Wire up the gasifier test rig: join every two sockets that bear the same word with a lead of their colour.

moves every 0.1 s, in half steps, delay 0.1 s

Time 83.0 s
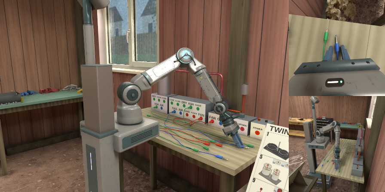C512 R629638538541587471441501419020e557519580

hold
R501506502498500501500
hold
hold
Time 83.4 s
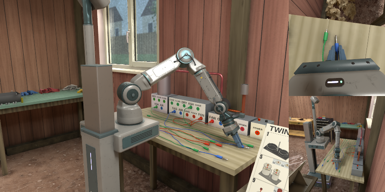C512 R629638538540587471441500419011e557519581

R500500503500500500504
R497490505500498500500
R493476513500494500500
R488462520500490500500
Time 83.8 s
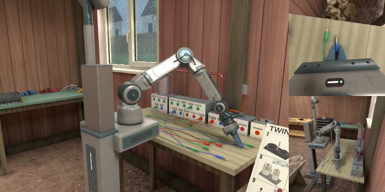C512 R628636539541587471443500418012e556517581

R485456530500480500500
R484456535501472502500
R484458541501468502500
R482464548500466500500
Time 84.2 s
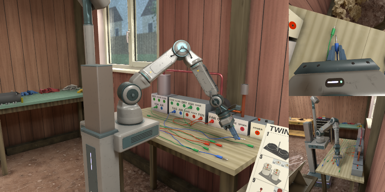C512 R625627547545587480459500409012e549505575

R480470552500464500500
R479476555501462502500
R478482556501462502500
R476488560500464500500
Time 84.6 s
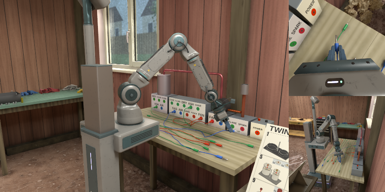C512 R620621558549587493485500401012e544497567

R474494561500464500500
R472500561501462502500
R473504560503462500500
R476506560503464500500
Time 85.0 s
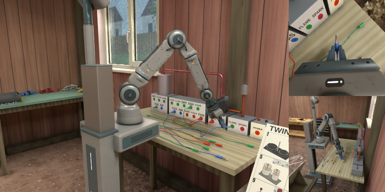C512 R615621571550587507513500401012e542494559

R477512561500464500500
R480514562500462500500
R483516562500462500500
R488518563501464502500
